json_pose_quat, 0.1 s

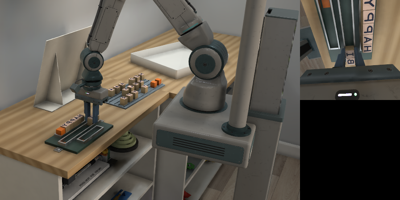R 438 102 837, 0 1 -100, 99 -12 0, 21. Base. Camera -175 1294 1505, 29 -87 -40, -94 -34 5
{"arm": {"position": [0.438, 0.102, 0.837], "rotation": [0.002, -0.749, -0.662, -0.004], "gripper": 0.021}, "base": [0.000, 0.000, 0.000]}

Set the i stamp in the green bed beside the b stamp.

{"arm": {"position": [0.438, 0.101, 0.836], "gripper": 0.034}}
